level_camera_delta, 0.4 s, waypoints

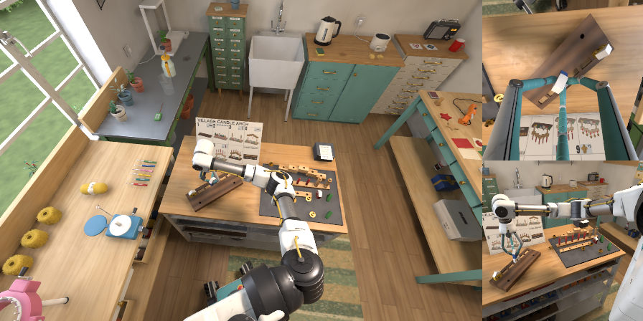R -162 1038 558, 1 100 -1, -77 1 64, 17, tips 0 -20 200, 11 6 199, -10 7 199. Base. Camera 1175, 1 83 56, 100 -1 0

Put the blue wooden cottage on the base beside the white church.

R464557518501532500485t500507498i500496499m501495499 B500500500
